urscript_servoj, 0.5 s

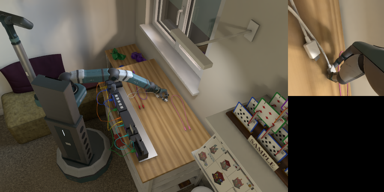R joints 62 84 43 6 -45, 422 -707 795, -24 -46 -86, 89 -46 0, 7, tips 14 31 125, 15 63 126, 6 43 75. Torso joints 679. Base. Camera -937 -828 2351, 64 15 -75, 27 -96 4
servoj([1.0812, 1.4581, 0.7585, 0.1043, -0.7830])
rq_move(235)
set_thumb([0.014, 0.031, 0.125])
set_index([0.015, 0.063, 0.126])
set_middle([0.006, 0.043, 0.075])
set_torso([0.679])
set_base([0.000, 0.000, 0.0000])

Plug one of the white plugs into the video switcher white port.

servoj([1.0772, 1.4468, 0.8112, 0.0240, -0.8597])
rq_move(255)
set_thumb([0.015, 0.037, 0.123])
set_index([0.015, 0.059, 0.124])
set_middle([0.006, 0.044, 0.069])
